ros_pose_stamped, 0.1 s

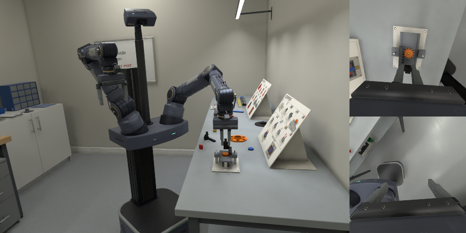R 269 -344 328, 0 0 -100, 0 -100 0, 110. L 608 36 98, 0 0 -100, -78 -63 0, 19. Base. Camera 1302 -805 511, -76 60 -25, 63 78 -6
right_pose: {position: {x: 0.2695, y: -0.3436, z: 0.3283}, orientation: {x: -1.000, y: 0.000, z: 0.001, w: 0.001}}
right_gripper: {position: 0.1100}
left_pose: {position: {x: 0.6080, y: 0.0358, z: 0.0984}, orientation: {x: -0.902, y: 0.431, z: 0.001, w: 0.002}}
left_gripper: {position: 0.0188}
base: {forward: 0.0000, left: 0.0000, turn_left: 0.000}

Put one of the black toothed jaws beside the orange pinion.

right_pose: {position: {x: 0.2696, y: -0.3437, z: 0.3283}, orientation: {x: -1.000, y: 0.000, z: 0.001, w: 0.000}}
left_pose: {position: {x: 0.6080, y: 0.0355, z: 0.0957}, orientation: {x: -0.902, y: 0.431, z: 0.000, w: -0.002}}
left_gripper: {position: 0.0005}
base: {forward: 0.0000, left: 0.0002, turn_left: 0.000}
